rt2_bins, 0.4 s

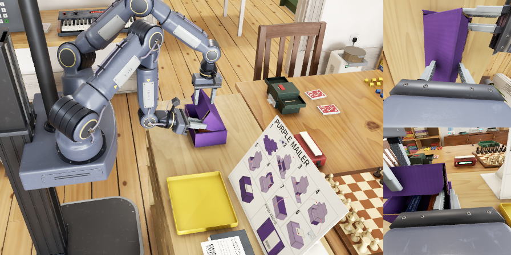R 507 -20 866, 95 4 -32, 4 -100 1, 13. L 537 86 903, -7 0 -100, -100 -4 7, 56. Base. Camera 190 -1141 1764, 19 76 -62, 98 -21 3

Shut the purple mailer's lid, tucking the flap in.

0 94 112 141 129 130 128 213 125 128 122 128 129 126 125 128 128 128
